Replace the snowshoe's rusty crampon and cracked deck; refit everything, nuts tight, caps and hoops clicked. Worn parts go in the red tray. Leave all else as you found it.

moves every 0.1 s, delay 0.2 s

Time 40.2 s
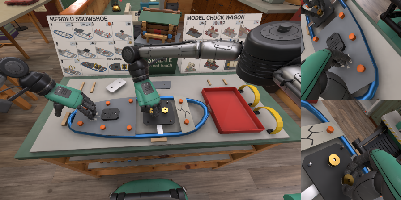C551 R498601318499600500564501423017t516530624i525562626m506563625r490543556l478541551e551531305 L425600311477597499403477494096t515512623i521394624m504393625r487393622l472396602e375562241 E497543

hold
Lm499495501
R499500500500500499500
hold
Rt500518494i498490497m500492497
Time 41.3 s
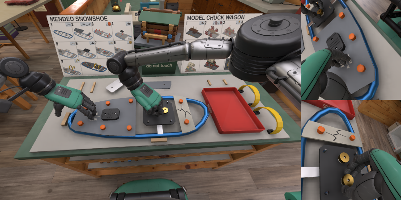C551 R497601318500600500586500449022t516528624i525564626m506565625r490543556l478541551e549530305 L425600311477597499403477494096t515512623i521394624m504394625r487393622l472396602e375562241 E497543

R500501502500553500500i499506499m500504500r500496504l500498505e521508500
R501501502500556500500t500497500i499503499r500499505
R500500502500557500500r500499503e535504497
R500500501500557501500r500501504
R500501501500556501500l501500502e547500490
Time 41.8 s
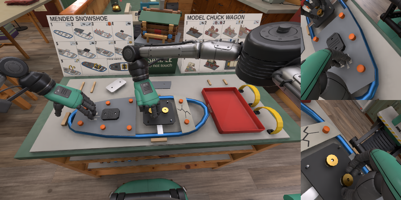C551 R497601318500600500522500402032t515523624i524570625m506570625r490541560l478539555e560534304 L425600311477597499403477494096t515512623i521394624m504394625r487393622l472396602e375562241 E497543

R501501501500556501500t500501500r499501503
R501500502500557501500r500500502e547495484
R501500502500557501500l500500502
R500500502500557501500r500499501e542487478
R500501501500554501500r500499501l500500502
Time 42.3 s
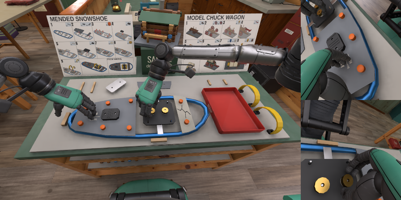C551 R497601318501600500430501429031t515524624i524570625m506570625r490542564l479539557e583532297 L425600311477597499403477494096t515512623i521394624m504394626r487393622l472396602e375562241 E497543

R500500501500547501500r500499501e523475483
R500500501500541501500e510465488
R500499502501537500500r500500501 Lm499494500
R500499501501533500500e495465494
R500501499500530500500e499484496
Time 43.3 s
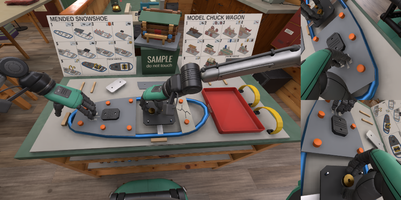C551 R497601317500600499418501557031t515524624i524570625m506570625r490540566l479539560e595523289 L425600311477597499403477494096t515512623i521394624m504393625r487393622l472396602e374562241 E497543

R498499502501556500500e466512523
R498500501501556499500e454508526
R499500501501556498500
R499501501500557498500e448514521
R499501501500557499500e449507516
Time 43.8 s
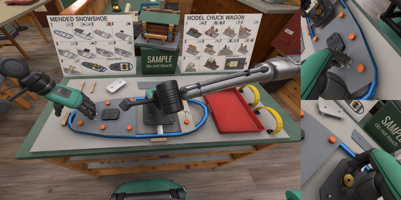C551 R497601318499600500499500600031t515524624i524570625m506570625r490540566l479539560e578531299 L425600311477597499403477494096t515512623i521394624m504393625r487393622l472396602e374562241 E497543

R499501500499556499500e449490511
R500499501499556498500e451478506
R500499501499557498500e459485503
R499499501500553499500e467489501
R499501500499534499500e480492500 Lm499496500
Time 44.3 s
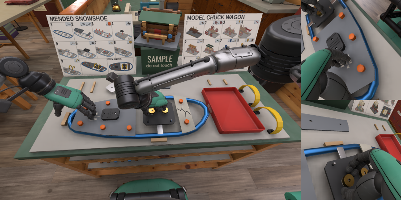C551 R497601318499600500584501555031t515524624i524570625m506570625r490540566l479539560e555528304 L425600311477597499403477494096t515512623i521394624m504393625r487393622l472396602e375562241 E497543

R500500501499514499500
R500500501
hold
Rt500503500i500499500m500497500
Rt500505500i500496500m500495500
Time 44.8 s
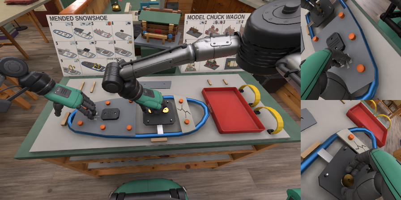C551 R497600318500600500599500517031t515524624i524570625m507570625r490540566l479539560e550525304 L425600311477597499403477494096t515512623i521394624m504393625r487393622l472396602e374562241 E497543

R500500502500499500500t500505500m500495500
R501500502500498500500t500505500i500496500m500495500 Lm498496501
R501501501500495500500t500499500i500496500m499500500
R500501501500478500500m500501500
R500501502499459500500i500496501e513483497
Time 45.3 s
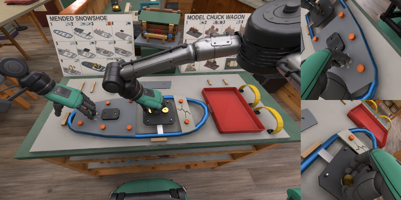C551 R498600318500600500598500520022t515527625i524565625m506564626r490540566l479539560e550525304 L425600311477597499403477494096t515512623i521394624m504393625r487393622l472396602e375562241 E497543

R500500502499448500500t500505499i500499500m500498499 Lm499497501
R500500501500445500500t501514497i499496499m500493498r500500498l500500498
R500501500500444500500t502522493i498493497m500490496r500500497e535482492
R501500501499444500500t501524492i498492497m500490496l501500497
R501500502499444500500i499491497m499490496r500500497e545485485
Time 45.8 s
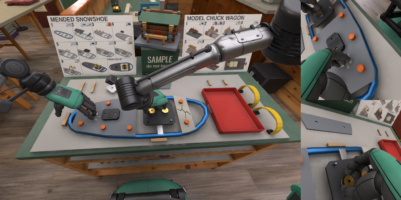C551 R497601318500600500548500588018t517529624i523561625m506563625r490540564l479539558e562517302 L425600311477597499403477494096t515512623i521394624m504393625r487393622l472396602e375562242 E497543

R502500502500444501500t499523492r500500497l501501497
R502500502500444501500t498523492r500500497e549492478
R502500503499445501500r500500497l500500498
R502501503499446500500r500500497l500500498e529487480 Lm499497502
R502501503499449501500
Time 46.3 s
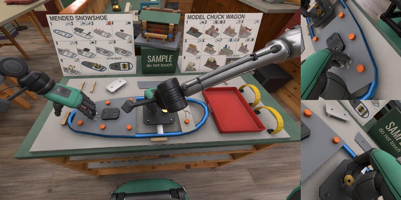C551 R497599317500600499452501588017t518530624i524561625m506562624r490540560l479540555e584510292 L425599311477597499403477494096t515512623i521394624m504393625r487393622l472396602e374562241 E497543

R501500504500461501500t497522493r500501498l500501498e493471491
R501500504500475502500e482471495
R501500505500483501500e478472496 Lm499497500
R501500506500486500500r499501499l500501499e482482498
R500500506500487500500
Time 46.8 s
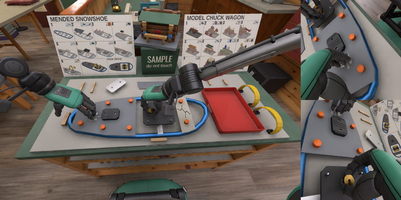C551 R497601317500600499410500543017t518531624i524562625m506563625r490541557l479541552e581498288 L425600311477597499403477494096t515512623i521394624m504394626r487393622l472396602e375562242 E497543

R499500506500487500500t496521492
R500500504500486501500r500501499
R500501504499483500500e528547504
R499501504499474500500e523558505
R499501504499465500500e515561506
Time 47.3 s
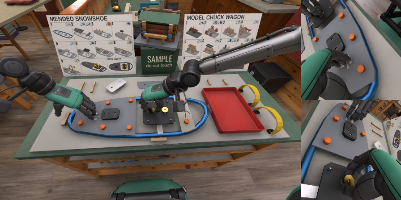C551 R497601317500600500402500517017t517530624i524561625m506563625r490542556l478542551e589511290 L425600311477597499403477494096t515512623i521394624m504394625r487393622l472396602e374562242 E497543

R499501504499457501500e499551510
R499501504499451501500e481535516
R498501503499446501500e468522520 Lm500497500
R498500503499444500500
R497500503499443500500e452509521
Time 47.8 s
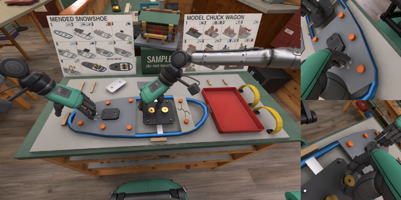C551 R498601318500600501417500444017t517530624i524561625m506563625r490542556l478542551e586532296 L425600311477597499403477494096t515512623i521394624m504394625r487393622l472396602e374562242 E497543

R497500502499443500500 Lm500497501
R496500502499444500500e449500515
R496500501499444499500e450493511
R496499501500444499500e455491507 Lm500496501
R497499501500443499500e460493504
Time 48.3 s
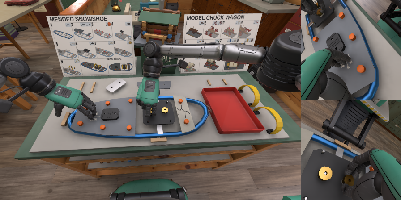C551 R498600318499600500503500400017t517530624i524561625m506563625r490542556l478542551e563533304 L425600311477597499403477494096t515512623i521394624m504394625r487393622l472396602e374562241 E497543

R497499500499443499500
R497500500499443499500e474490500 Lm499496501
R497500499500454499500
R497499499500475499500
hold
